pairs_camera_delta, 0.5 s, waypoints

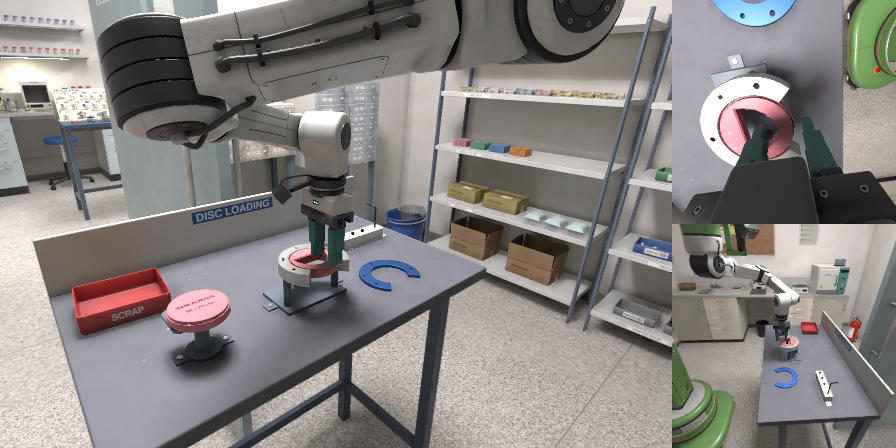R -19 56 745, -1 93 36, 65 29 -71, 42. Base. Camera 441, 2 -93 -36

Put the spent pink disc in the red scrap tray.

position x=-2 y=+25 z=+7 rotation rx=-0.2 ry=+0.0 rz=+0.0 grip=-40 | base forward=+0 left=+0 turn_left=+0.0
